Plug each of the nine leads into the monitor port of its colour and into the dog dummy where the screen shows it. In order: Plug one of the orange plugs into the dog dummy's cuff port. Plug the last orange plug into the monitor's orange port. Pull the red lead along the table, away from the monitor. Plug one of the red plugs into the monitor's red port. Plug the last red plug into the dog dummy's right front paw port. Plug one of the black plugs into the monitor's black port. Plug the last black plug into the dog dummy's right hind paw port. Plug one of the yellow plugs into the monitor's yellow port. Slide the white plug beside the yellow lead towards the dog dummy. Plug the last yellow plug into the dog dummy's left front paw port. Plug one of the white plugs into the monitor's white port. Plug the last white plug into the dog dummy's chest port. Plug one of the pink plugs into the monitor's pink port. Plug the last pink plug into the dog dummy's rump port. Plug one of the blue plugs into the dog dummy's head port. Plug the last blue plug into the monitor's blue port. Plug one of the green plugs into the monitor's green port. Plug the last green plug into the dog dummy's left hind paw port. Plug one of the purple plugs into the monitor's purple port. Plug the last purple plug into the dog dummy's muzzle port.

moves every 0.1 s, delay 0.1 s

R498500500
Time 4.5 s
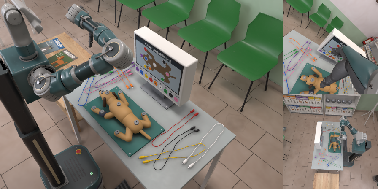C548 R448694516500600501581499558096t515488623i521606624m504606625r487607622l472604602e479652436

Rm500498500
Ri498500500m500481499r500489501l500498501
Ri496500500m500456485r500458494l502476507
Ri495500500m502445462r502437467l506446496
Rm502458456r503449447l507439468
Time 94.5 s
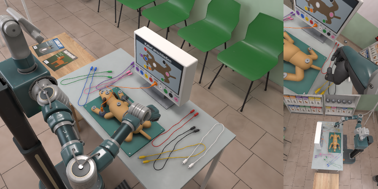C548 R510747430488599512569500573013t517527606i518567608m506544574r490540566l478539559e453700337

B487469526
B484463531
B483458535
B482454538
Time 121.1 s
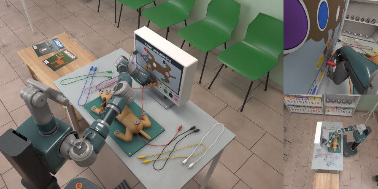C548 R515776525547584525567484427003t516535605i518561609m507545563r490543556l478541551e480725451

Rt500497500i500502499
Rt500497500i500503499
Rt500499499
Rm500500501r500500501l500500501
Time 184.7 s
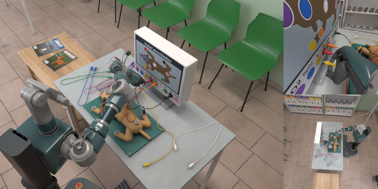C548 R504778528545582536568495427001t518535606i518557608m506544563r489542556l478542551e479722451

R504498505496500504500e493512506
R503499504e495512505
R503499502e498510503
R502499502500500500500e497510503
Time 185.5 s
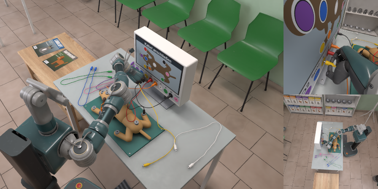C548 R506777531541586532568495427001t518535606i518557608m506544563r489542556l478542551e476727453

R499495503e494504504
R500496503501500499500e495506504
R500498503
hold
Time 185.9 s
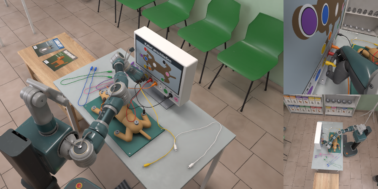C548 R506776532541585531567495426001t518535606i518558608m506544563r489542556l478542551e475730454

hold
R500498503
R501497504t503521486i505479485
R503497506t504526482i506475480
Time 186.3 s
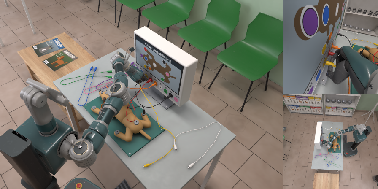C548 R507776532542585531567495426001t517536606i518558609m506544563r489542556l478542551e474730454

R504497507t504526481i506474479r500501500e489507505
Re492506504
Rt505525482
Ri507473478
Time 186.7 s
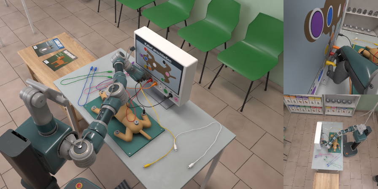C548 R507775533541586531567495426000t517537606i518559609m506544563r490543556l478542551e472731455

hold
Rt505524483i507473479r500500499
R500500501t504520486i506476482
R498501498t503516490i504480487
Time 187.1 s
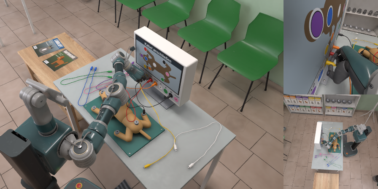C548 R507775533542585531567495426000t517537606i518559609m506544563r490543556l478542551e472731455

R498501498500499500500t501507496i502491495e506502498
Rt499500500i500501500r500500501e502505500
Rt499499500
Rt499499500i499502501
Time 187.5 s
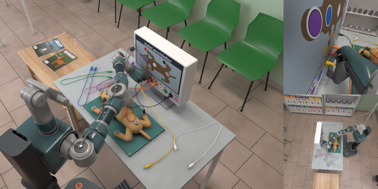C548 R507776533541585532567495426002t517536606i518560609m506544563r490543556l478542551e474732454

R499500500t500498500i500502500
Rt500496500i500504500m500500501
Rt500493502i499505499m500499505r500499502l500499501
Rt500495500i499503499m500498507r500498506l501498505
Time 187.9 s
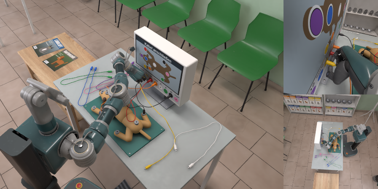C548 R507776533541585532568495426008t517531607i518564609m506544565r490543557l478542551e474732454

Rt501498500i500501499m500499507r500499505l500498504
Rm500500506l501499506
Rm500501504r500500502
Rr500500502l501499504
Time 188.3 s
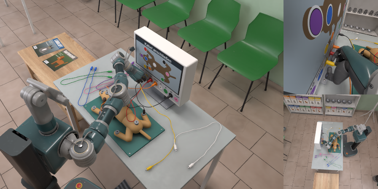C548 R507776533541585532568495426010t518529607i518565608m506543573r490541562l479540557e474732454

Rr500500502l500500502
Rm500500501r500500502l500500501
hold
Rr500499501
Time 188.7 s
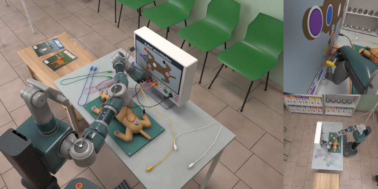C548 R507776533541585532567495426010t518529607i518565608m506543574r490541565l478539559e474732454

Rr500499501
Ri499500500
hold
R498497498
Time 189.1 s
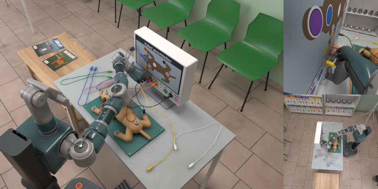C548 R507776533541585532567495426010t518530607i518564607m506543574r490540566l478539559e474732454

R493487494
R491475488500499501500
R495465480499495502500
R503463471498491503500t500498500i500502500
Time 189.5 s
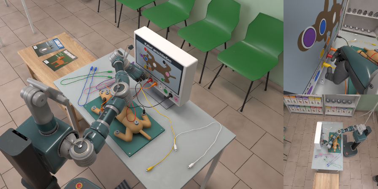C548 R505769530540586532568495427010t518530607i518565608m506543574r490540566l478539559e478728453

R512473461498488503500e549466460
R519486452497488503500e550469451
R522494447496488503500e548479447
R522497447496488504500
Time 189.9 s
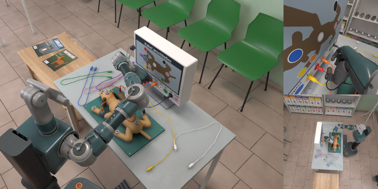C548 R512759511531588536581496442012t518528607i518567608m506543574r490540566l478539559e502713431

R522497448496488503500
R522498448496489503500
R521498448496489503500
R521499448496488503500
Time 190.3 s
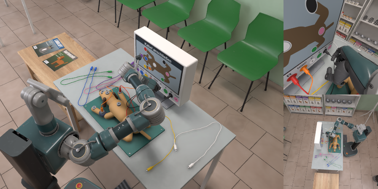C548 R521759489521591536590497456012t518528607i518567608m506543574r490540566l478539559e517712407

R522499448496488502500
R522499449496488502500
R521500449496489502500
R521501449496489502500
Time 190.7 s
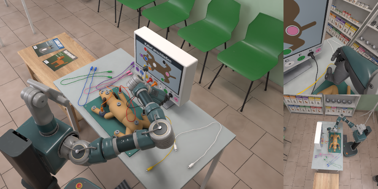C548 R529758470513593534596497471012t518528607i518567608m506543574r490540566l478539559e523714386

R521503449496488502500
R521504449496488501500
R521505450496488501500
R521507450496488501500
